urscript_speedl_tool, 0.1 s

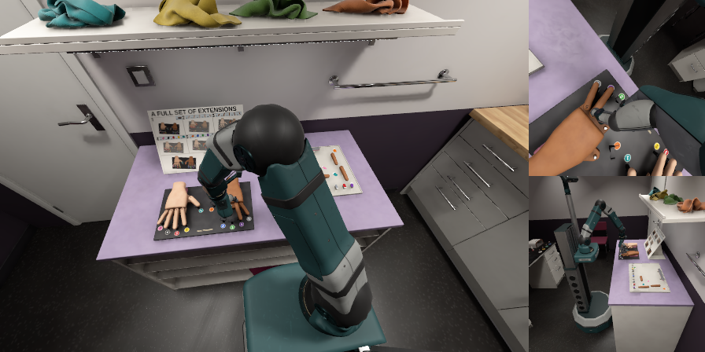R -151 698 407, -15 80 58, 21 60 -77, 0, tips 56 41 117, 21 48 121, 6 40 64. Base. Head -9 52. Camera 781, 0 78 62, 100 0 0

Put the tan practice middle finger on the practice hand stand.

speedl(in_tool([0.011, -0.011, -0.011, 0.00, 0.05, 0.07]), a=5)
rq_move(255)
set_thumb([0.000, 0.009, -0.005])
set_index([0.000, 0.000, 0.000])
set_middle([0.000, 0.000, 0.000])
set_base([0.000, 0.000, 0.00])
set_head([0.00, 0.00])
